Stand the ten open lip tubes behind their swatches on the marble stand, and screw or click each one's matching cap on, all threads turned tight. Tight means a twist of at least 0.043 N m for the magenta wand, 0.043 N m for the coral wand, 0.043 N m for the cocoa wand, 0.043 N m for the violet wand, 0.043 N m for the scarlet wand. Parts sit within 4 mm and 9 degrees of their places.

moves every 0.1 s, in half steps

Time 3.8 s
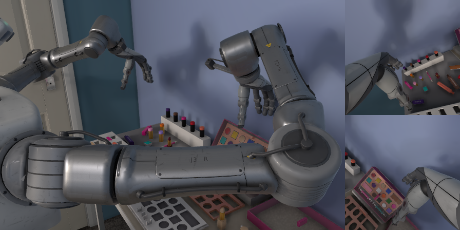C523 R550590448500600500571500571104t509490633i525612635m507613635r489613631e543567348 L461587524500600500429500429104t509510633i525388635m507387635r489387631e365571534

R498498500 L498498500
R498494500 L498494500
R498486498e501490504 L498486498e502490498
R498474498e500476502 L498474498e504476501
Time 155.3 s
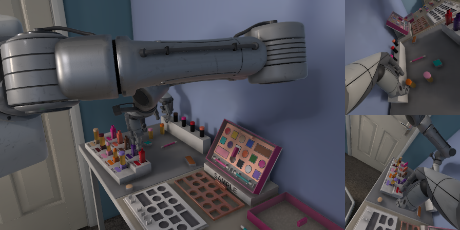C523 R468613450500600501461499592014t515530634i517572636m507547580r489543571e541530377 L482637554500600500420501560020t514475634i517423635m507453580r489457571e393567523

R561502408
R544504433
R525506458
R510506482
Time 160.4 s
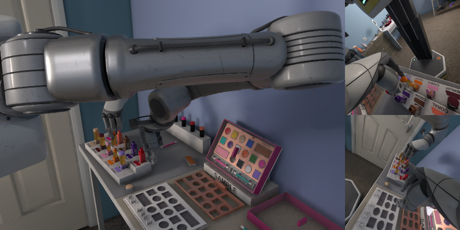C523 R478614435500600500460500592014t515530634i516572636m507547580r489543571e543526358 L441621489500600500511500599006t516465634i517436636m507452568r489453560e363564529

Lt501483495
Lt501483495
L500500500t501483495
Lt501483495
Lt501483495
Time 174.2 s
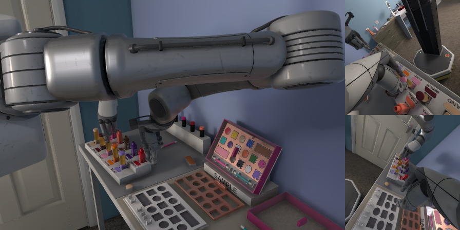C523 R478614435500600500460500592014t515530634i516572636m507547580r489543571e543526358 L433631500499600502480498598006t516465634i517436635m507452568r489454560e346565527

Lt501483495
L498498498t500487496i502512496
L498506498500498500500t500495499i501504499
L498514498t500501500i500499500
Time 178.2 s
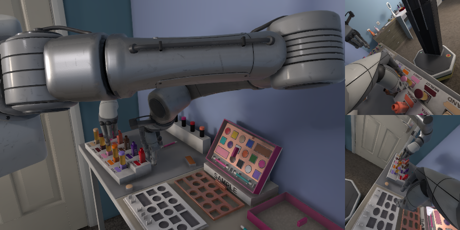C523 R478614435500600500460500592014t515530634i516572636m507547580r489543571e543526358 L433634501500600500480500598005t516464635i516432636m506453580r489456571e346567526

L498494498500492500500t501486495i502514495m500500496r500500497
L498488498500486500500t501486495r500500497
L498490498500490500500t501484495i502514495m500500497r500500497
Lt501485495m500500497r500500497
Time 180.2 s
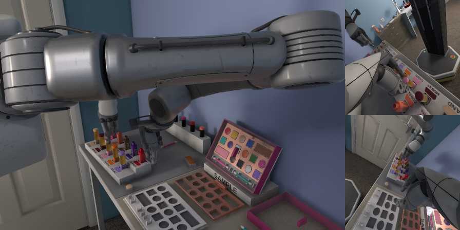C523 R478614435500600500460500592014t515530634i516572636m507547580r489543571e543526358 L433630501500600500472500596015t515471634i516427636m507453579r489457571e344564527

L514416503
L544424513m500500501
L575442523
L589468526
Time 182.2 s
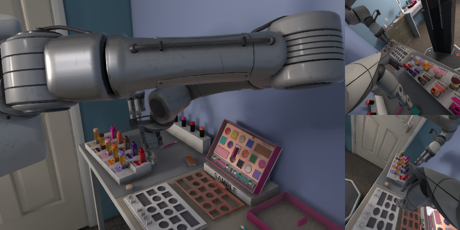C523 R478614435500600500460500592014t515530634i516572636m507547580r489543571e543526358 L457614509500600500473500596104t509510633i525389635m507389636r489457571e367561530

hold
R498482498 L508498502500490500500t501494501i500503501m500505500
R503462496500502500500 L520498504500476500500t501491501i500507500m500509500
R519432496500510500500 L537498510500454500500t502488500i500510500m500512500e500500500
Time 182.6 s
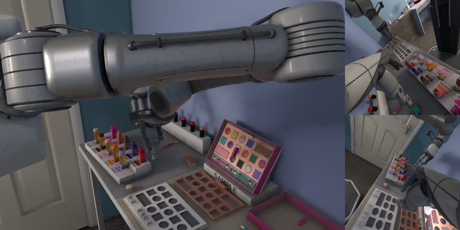C523 R479609435500600500462500592014t515530634i517572636m507547580r489543571e543523356 L461614510499600500461500592093t510503634i525394636m507394635r489457571e367561530

R540412492500520500500 L554498517500434498500t502489500i500509499m500511500
R576418487500536500500 L563498521500422498500t502490500i500509500m500511500
R608440481500548500500 L567498520500418498500t502490500i500510500m500511500
R627464479500556500500 L569498520502418498500t502490500i500511500m500511500
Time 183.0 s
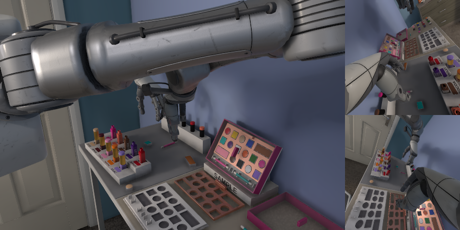C523 R498593432500600500490500600014t515530634i516572636m507547580r489543571e540511339 L474614514499600499416499555067t512490634i525406635m507408635r489457571e368563529

R633480478500560500500 L569500520502418498500t502489500i500511500m500511500
R627492479498558500500e484488450 L567502520503418496500t502489500i500511500m500511500
R612498482498550500500e488490467 L567502520503418496500t502491500i500511500m500512500
R580498488500538498500 L569502522503416496500t501492500i500511500m500505500
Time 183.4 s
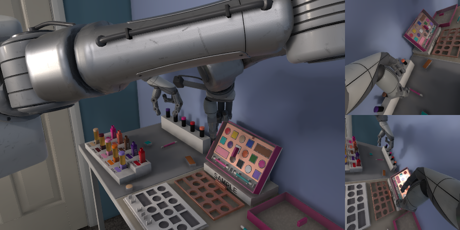C523 R524591428499600500530500595014t515530634i516572636m507547580r489543571e536508326 L490615519499600499400499497041t514478634i525420635m507422635r489457571e375570526

R549500492500524498500 L571504523503414496500t500498500i500505500m500505500
R521502496 L571508523502412498500t500498500i500504500
R504504499498504498500 L573512523502410498500t500501500i500501500m500501500
L569518520504414499500t500496499i500503499m500502499
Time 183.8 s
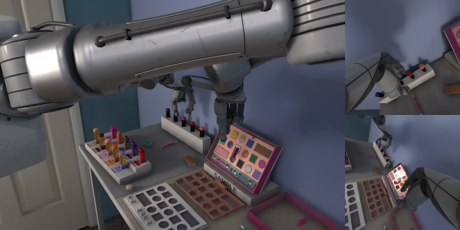C523 R529592427499600500537500593014t515530634i516572636m507547580r489543571e536508325 L504617524500600498418499443035t514476634i525425635m507425635r489457571e394579516

R498500500 L562522519504426499500t500500501i500501500m500501500
L540526512504448499500t500500501
L519524506504472499500t500495500i500502500m500502500r500500499
L504518503502488500500t500499500i500499500m500499500r500500501
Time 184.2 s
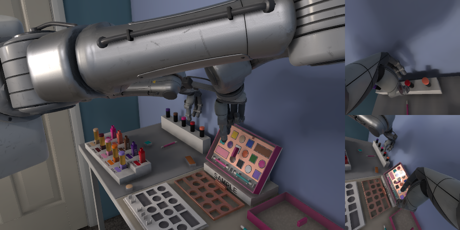C523 R529592427500600500537500593014t515530634i516572636m507547580r489543571e536508325 L514623527500600499448500415030t515473634i525426635m507426635r489457570e410582506

L498508502m500499500
L498502500r500500501
Lt500501500
hold
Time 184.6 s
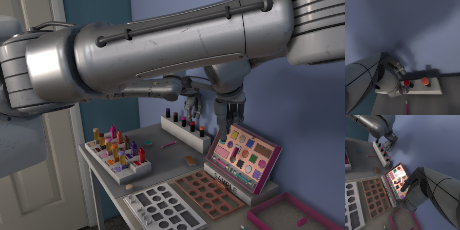C523 R529592427500600500537500593014t515530634i516572636m507547580r489543571e536508325 L514624527500600500448500414033t515474634i525425635m507425635r489457572e411583505

hold
hold
hold
R496498501 L494498501
R496498501
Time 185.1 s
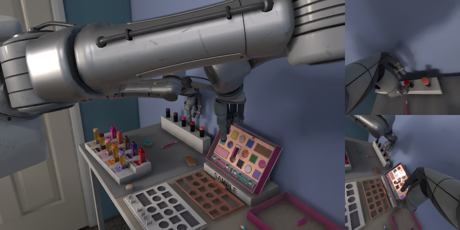C523 R529592427500600500537500593014t515530634i516572636m507547580r489543571e536508325 L514624527500600500448500414033t515474634i525425635m507425635r489457572e411583505

R496496501 L496498501
hold
hold
hold
L496512501t501496500i500503500m500503500
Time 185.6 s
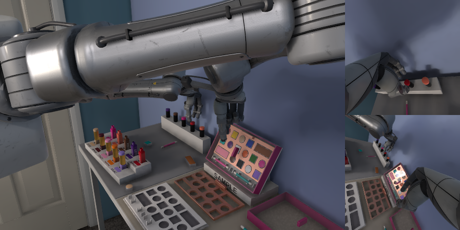C523 R529592428500600500537500593014t515530634i516572636m507547580r489543571e536508325 L514624527500600500448500414033t515474634i525425635m507425635r489457572e411583505

L493526503t501494500i500504500m500505500
L494530501i500504500
L496522499t501495500i500505500m500505500
L498512500t501496500i500504500m500505500
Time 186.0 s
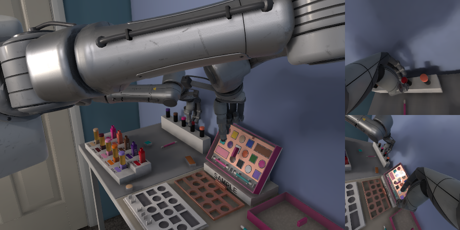C523 R529592428500600500537500593014t515530634i517572636m507547580r489543571e536508325 L513630527500600500448500414022t515468634i525429635m507430635r489457572e410585504

Lt501496500i500505500m500505500
Lt501496500i500505500m500505500
Lt501496500i500505500m500505500
Lt500501500i500503500m500505500
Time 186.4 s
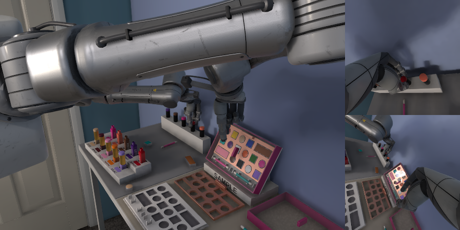C523 R529592428500600500537500593014t515530634i516572636m507547580r489543571e536508325 L513630527500600500448500414014t516465635i526434636m507435636r489457572e410586504

L496496501t500495498i500502499m500501499
L496484501t501488496i499504498m500503497r500500497e505488505
L498464500t502482495i499505498m500504497e506480509
L496430497t501485495i499506498m499506497r500500497e509472514
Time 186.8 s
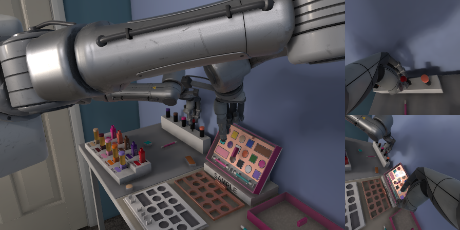C523 R529592428500600500537500593014t515530634i516572636m507547580r489543571e536508325 L513627527500600500448500414012t516463634i526435635m507436635r489457569e410584505

L491404492500498500500t501486496i499507498r500500497e509466518
R496498499 L466404469500490500500t501486495i498508497m499507497r500500497e499480516
L439420441500480500500t501485495i498509497m500508497r500500497e489502506
L418448420500474500500t501485495r500499497e483526492
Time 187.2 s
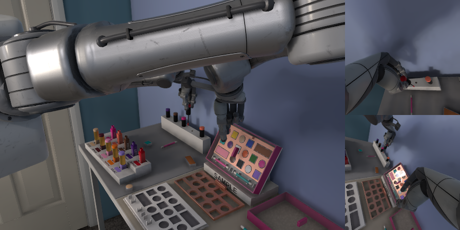C523 R529592428500600500537500593014t515530634i516572636m507547580r489543571e536508325 L507608521501600500455501411011t516462634i525434635m506436635r489457566e408581508

L414470413500472502500t501485495m500507497r500499497e485536483
L427488428499478504500t501485495r500499497e492532480
L448492446499484504500t501485495r500499497e492484517
L458496455498486502500t501485495e490426557
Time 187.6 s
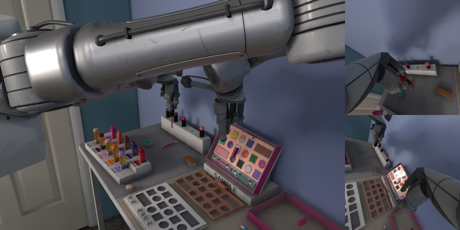C523 R529592427500600500537500593014t515530634i516572636m507547580r489543571e536508326 L493604506501600501469501405011t516462634i526435635m506436635r489455563e405585508

L455498458498486502500t501485495r500499498e492394570
L439498441498480502500t501485495r500498499e505362566
L418498420497474504500t501485495e520346553
L412498419497474504500t500485495e531364527
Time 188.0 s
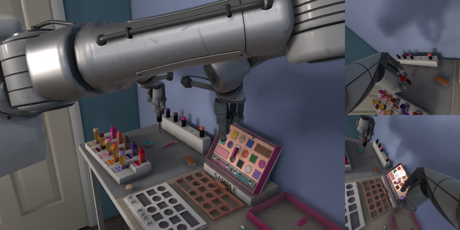C523 R529592428500600500537500593014t515530634i516572636m507547580r489543571e536508326 L482604494502600501482501402011t516462634i526435635m506436635r489454560e405558521

L421500429497476504500t500485495e535394507
L441502449497482504500t500485495e531430496
L464502468497488504500t500485495e522464494
L483504484t500485495e513476497
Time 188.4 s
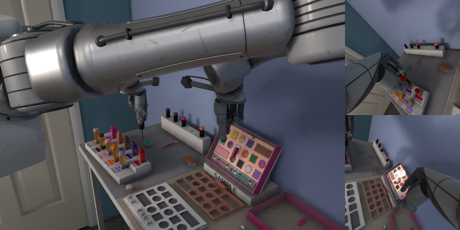C523 R529592427500600500537500593014t515530634i516572636m507547580r489543571e536508326 L468604481501600501497501400011t516462634i526435635m506436635r489453560e411542522

L493506494t500485495e509480498
L496502499t500485495e507484497
L496500499t500485495e507482497
Lt500485495e502486500
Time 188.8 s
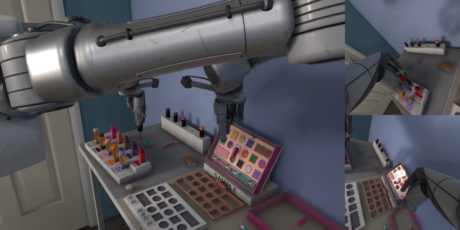C523 R529592428500600500537500593014t515530634i517572636m507547580r489543571e536508326 L466606480500600500498500400011t516462634i526435635m506436635r489453560e413538521

Lt500485495
L496500501t500485495
Lt500485495
Lt500485495
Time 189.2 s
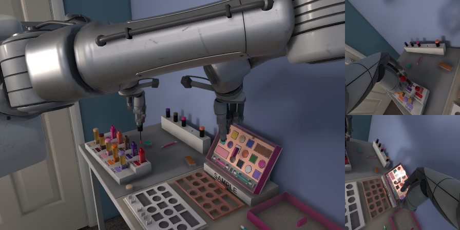C523 R529592428500600500537500593014t515530634i516572636m507547580r489543571e536508326 L466606480500600500498500400011t516462634i526435635m506436635r489453560e413537521

Lt500485495
L496502497t500485495
L495508495502500498500t499485495e507494497
L495516497503500496500t499485495e509490496
L496520497t499485495e509488496
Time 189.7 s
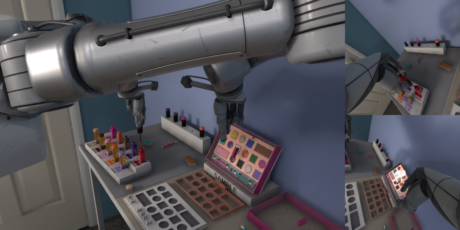C523 R529592428500600500537500593014t515530634i516572636m507547580r489543571e536508326 L466607479501600501498501400011t516462634i526435635m506436635r489453560e414536521

L496520499t499485495e507500495
L496518499t499485495e502506498
L496522501t499485495
L498528502t499485495
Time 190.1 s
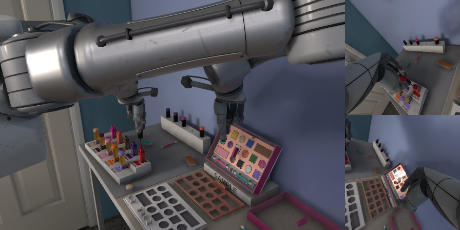C523 R529592428500600500537500593014t515530634i516572636m507547580r489543571e536508326 L466613479502600501498501400011t516462634i526435635m506436635r489453560e415537520

L498536500t499486495
L498536500t499486495
L496534499t499485495
L496528499t499485495
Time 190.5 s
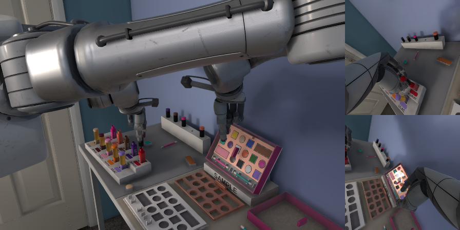C523 R529592428500600500537500593014t515530634i516572636m507547580r489543571e536508326 L466621479501600501498501400011t516463634i525435635m506436635r489453560e415543519

L496524499t499485495
L498516502t499485495
L498508502t499485495
L496504499t499485495
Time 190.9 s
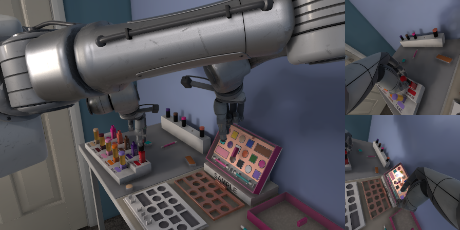C523 R529592428500600500537500593014t515530634i516572636m507547580r489543571e536508326 L466625479502600501498501400011t516463634i525435635m506436635r489453560e415546519

L496502499500514500500t499485495m500506498e497490504
L496502499500536500500t498485495
L495502503500566500500t498485495
L493502503500594500500t498485495
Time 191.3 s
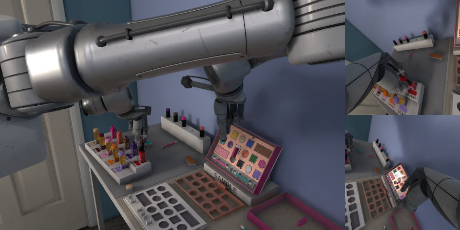C523 R529592427500600500537500593014t515530634i517572636m507547580r489543571e536508326 L466625479502600501472502404011t516463634i525435635m507436635r489453560e411542522

L493502503500612500500t498485495
R496498501 L493502503498618500500t498485495e403448544
L493504503498616500500t498485495e409444537
L495502503498614500500t498485495
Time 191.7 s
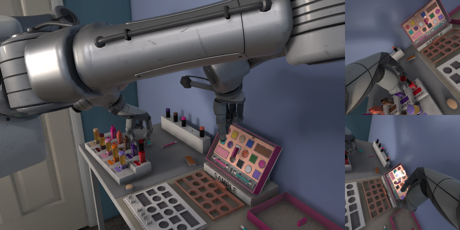C523 R528592428500600500537500593014t515530634i516572636m507547580r489543571e536508326 L466625480501600500414501448011t516463634i525435635m507436635r489453560e394531530

L495502503498612500500t498485495e442446515
L497502504498610500500t498485495
L497502504498610500500t498486495
L499502504496612501500t498486495
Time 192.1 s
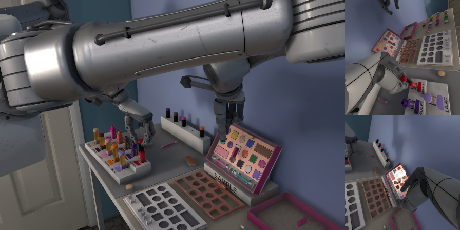C523 R528592428500600500537500593014t515530634i517572636m507547580r489543571e536508326 L466625480501600500404501529011t516463634i525435635m507436635r489453560e388520531

L499502504498614502500t498486495e557480481
L500502502500614502500t498485495
L500502502500616502500t498485495
L502502500500616502500t498485495
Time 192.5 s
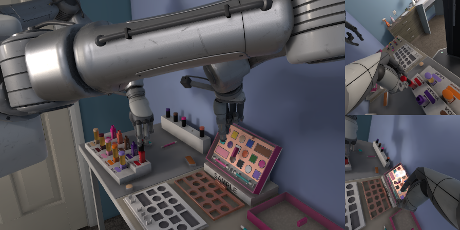C523 R529592428500600500537500593014t515530634i516572636m507547580r489543571e536508326 L466625480500600499459501591011t516463634i525435635m507437635r489453560e401517526

L500502500502618502500t498485495e599526455
L500502498502618502500t498485495
L500502498502618502500t498485495
L500502498504620503500t497486495
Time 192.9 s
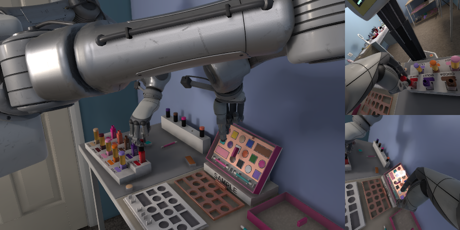C523 R529592428500600500537500593014t515530634i516572636m507547580r489543571e536508326 L467625480500600499553501585011t516463634i525435635m507437635r489453560e421520516

L499502496504620503500t497486495
L497502495504620503500t497485495e573502433
L498502498502620502500t497485495
L498502498502620500500t497485495
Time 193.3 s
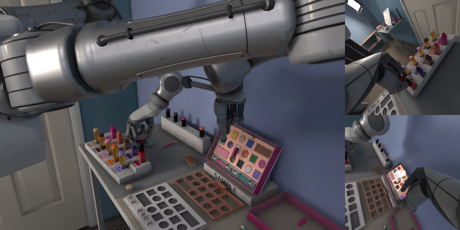C523 R529592428500600500537500593014t515530634i516572636m507547580r489543571e536508326 L467625480499600501599501511011t516463634i525435635m507437635r489453560e436518502

L496502497502618500500t497485495
L496502497504618501500t497485495
L495502497504620501500t497485495
L495500497502620500500t497485495
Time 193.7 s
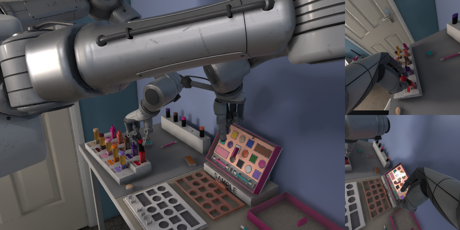C523 R529592428500600500537500593014t515530634i516572636m507547580r489543571e536508326 L466625479501600502571501430011t516463634i525435635m507437635r489453560e443509491

L494500499502620500500t497485495
L494502499502618500500t497485495e510454463
L494502499500618500500t497485495
L494500501500616500500t497486495
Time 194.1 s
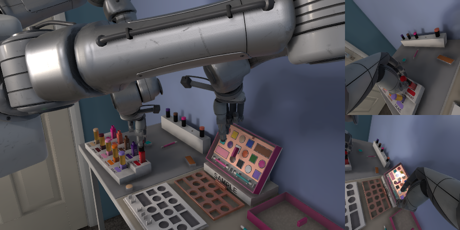C523 R529592428500600500537500593014t515530634i516572636m507547580r489543571e536508326 L466625480502600501490501400011t516463634i525435635m507437635r489453560e444499484

L494500499500602500500t497486495
L494502499500578500500t497485495
L494502499500548500500t497485495e486498520
L496500499500522500500t497485495
